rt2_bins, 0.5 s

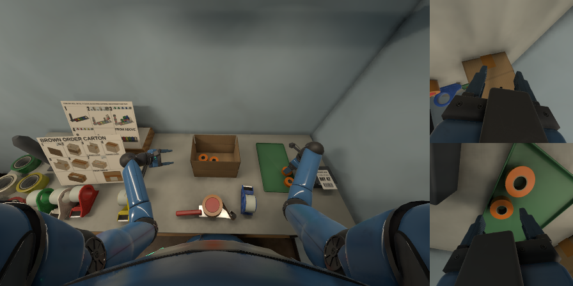R 519 -458 66, 8 6 -99, -57 82 0, 76. L 560 265 125, 48 -61 -62, 85 14 51, 60. Base. Head 0 52. Camera 105 0 844, 61 0 -79, 0 -100 0

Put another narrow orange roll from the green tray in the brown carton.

0 128 130 102 128 128 128 48 128 128 128 128 128 128 91 128 128 128 128 128
